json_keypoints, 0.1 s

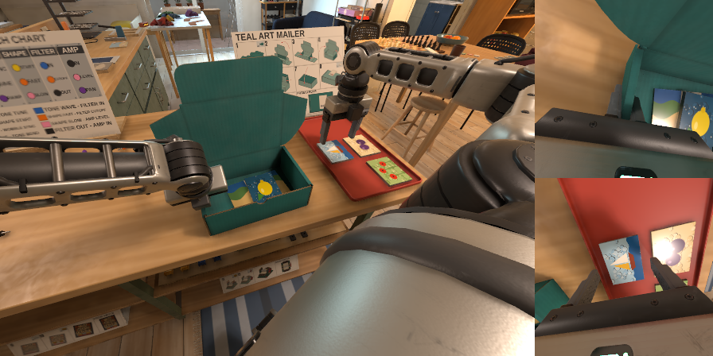R 333 -548 58, 0 0 -100, -41 -91 0, 89. L 430 -141 25, 45 -17 -87, -36 -93 -1, 9. Base. Head -42 46. Camera 100 -54 399, 52 -46 -72, -67 -74 0
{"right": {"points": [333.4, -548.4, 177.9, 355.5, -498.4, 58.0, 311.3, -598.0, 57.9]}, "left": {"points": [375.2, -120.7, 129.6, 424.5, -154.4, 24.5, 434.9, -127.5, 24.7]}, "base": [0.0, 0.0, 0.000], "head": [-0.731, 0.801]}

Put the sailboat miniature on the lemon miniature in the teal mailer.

{"right": {"points": [331.2, -546.4, 165.9, 352.7, -497.8, 46.0, 309.7, -594.6, 45.9]}, "left": {"points": [375.1, -120.3, 130.0, 425.9, -150.3, 25.0, 433.1, -131.6, 25.1]}}
